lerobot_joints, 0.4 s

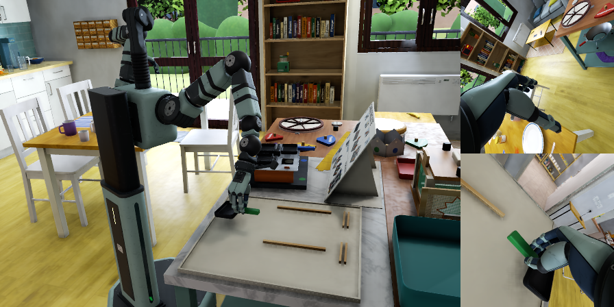R joints 149 40 -81 115 12 -15 78, -9 -615 920, 1 0 -100, -96 -29 0, 13, tips 13 24 104, 20 49 106, 5 50 106, -9 34 50. L joints 160 -7 -86 110 -78 -31 -15, 345 421 1201, 0 0 -100, -100 0 0, 81, tips 13 10 103, 18 -89 104, 3 -89 105, -11 -90 102. Torso joints 719. Base. Camera -741 -1392 1518, 62 70 -36, 73 -68 -5
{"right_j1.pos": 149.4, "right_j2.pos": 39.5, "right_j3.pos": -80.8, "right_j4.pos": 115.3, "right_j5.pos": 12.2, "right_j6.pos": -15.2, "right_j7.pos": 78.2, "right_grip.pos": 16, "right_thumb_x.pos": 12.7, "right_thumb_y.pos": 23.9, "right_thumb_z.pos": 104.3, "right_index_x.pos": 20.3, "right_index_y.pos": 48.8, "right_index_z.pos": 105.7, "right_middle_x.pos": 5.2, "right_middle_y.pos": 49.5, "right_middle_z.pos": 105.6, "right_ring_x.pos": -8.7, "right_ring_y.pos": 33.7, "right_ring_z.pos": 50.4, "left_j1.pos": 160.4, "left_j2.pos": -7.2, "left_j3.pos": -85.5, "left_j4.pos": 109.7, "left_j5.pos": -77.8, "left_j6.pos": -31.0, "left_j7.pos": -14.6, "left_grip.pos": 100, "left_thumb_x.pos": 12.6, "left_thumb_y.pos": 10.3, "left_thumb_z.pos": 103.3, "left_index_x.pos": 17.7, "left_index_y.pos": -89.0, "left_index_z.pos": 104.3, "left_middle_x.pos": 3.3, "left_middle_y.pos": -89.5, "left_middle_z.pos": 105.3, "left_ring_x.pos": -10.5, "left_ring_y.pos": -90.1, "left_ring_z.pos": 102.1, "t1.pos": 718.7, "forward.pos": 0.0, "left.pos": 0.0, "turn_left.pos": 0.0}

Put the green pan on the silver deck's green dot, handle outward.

{"right_j1.pos": 146.5, "right_j2.pos": 26.1, "right_j3.pos": -69.0, "right_j4.pos": 117.8, "right_j5.pos": 15.9, "right_j6.pos": -25.3, "right_j7.pos": 81.9, "right_grip.pos": 0, "right_thumb_x.pos": 14.9, "right_thumb_y.pos": 44.5, "right_thumb_z.pos": 97.3, "right_index_x.pos": 18.1, "right_index_y.pos": 38.2, "right_index_z.pos": 101.7, "right_middle_x.pos": 4.6, "right_middle_y.pos": 39.9, "right_middle_z.pos": 101.2, "right_ring_x.pos": -8.8, "right_ring_y.pos": 35.5, "right_ring_z.pos": 47.2, "left_j1.pos": 160.4, "left_j2.pos": -7.2, "left_j3.pos": -85.6, "left_j4.pos": 109.8, "left_j5.pos": -77.9, "left_j6.pos": -31.0, "left_j7.pos": -14.6, "left_grip.pos": 100, "left_thumb_x.pos": 12.6, "left_thumb_y.pos": 10.3, "left_thumb_z.pos": 103.3, "left_index_x.pos": 17.7, "left_index_y.pos": -89.0, "left_index_z.pos": 104.3, "left_middle_x.pos": 3.3, "left_middle_y.pos": -89.5, "left_middle_z.pos": 105.3, "left_ring_x.pos": -10.5, "left_ring_y.pos": -90.1, "left_ring_z.pos": 102.1, "t1.pos": 718.7, "forward.pos": -0.1, "left.pos": 0.0, "turn_left.pos": 0.0}
